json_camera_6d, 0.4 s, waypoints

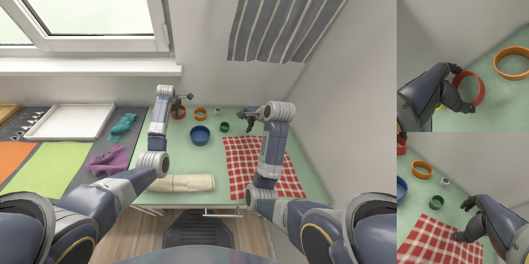R 232 -41 643, 0 55 83, 0 -83 55, 65, tips 14 7 124, 24 87 126, 6 87 126, -10 40 66, -22 39 60. L -124 -133 802, -1 60 80, 0 80 -60, 91, tips 15 5 124, 24 -101 125, 6 -101 125, -10 -41 57, -22 -41 52. Base. Head 0 53. Camera 1419, 0 -60 -80
{"right": {"position": [0.232, -0.041, 0.643], "rotation": [-1.000, 0.002, 0.001, -0.001, -0.834, 0.551], "gripper": 0.065, "thumb": [0.014, 0.007, 0.124], "index": [0.024, 0.087, 0.126], "middle": [0.006, 0.087, 0.126], "ring": [-0.010, 0.040, 0.066], "little": [-0.022, 0.039, 0.060]}, "left": {"position": [-0.124, -0.133, 0.802], "rotation": [1.000, 0.003, 0.005, 0.001, 0.797, -0.604], "gripper": 0.091, "thumb": [0.015, 0.005, 0.124], "index": [0.024, -0.101, 0.125], "middle": [0.006, -0.101, 0.125], "ring": [-0.010, -0.041, 0.057], "little": [-0.022, -0.041, 0.052]}, "base": [0.000, 0.000, 0.000], "head": [0.002, 0.919]}

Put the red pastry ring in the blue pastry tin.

{"right": {"position": [0.232, -0.041, 0.643], "rotation": [-1.000, 0.002, 0.001, -0.001, -0.834, 0.551], "gripper": 0.065, "thumb": [0.015, 0.007, 0.124], "index": [0.024, 0.087, 0.126], "middle": [0.006, 0.088, 0.126], "ring": [-0.010, 0.040, 0.066], "little": [-0.021, 0.039, 0.060]}, "left": {"position": [-0.103, -0.127, 0.769], "rotation": [0.999, 0.029, -0.014, -0.032, 0.796, -0.604], "gripper": 0.076, "thumb": [0.016, -0.016, 0.125], "index": [0.023, -0.088, 0.127], "middle": [0.006, -0.093, 0.126], "ring": [-0.011, -0.043, 0.056], "little": [-0.021, -0.041, 0.051]}, "base": [0.000, 0.000, 0.000], "head": [0.003, 0.918]}
